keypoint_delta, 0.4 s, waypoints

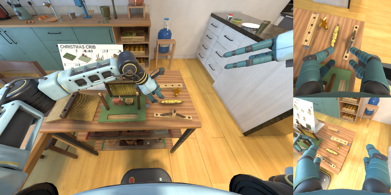R 320 169 322, -34 64 68, 89 0 45, 112, tips 19 -66 131, 19 66 131, -19 66 131, -19 -66 131. L 54 372 327, 53 84 13, 24 0 -97, 36, tips 18 26 131, 19 -26 131, -19 -26 131, -19 26 131. Base. Head -2 50. Camera 539, 0 77 64, 100 0 0

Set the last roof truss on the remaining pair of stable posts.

R500500500500500500500500500i500500500m500500500 L584567492484501460522501453t500500500i500500500m500500500r500500500 B500500500
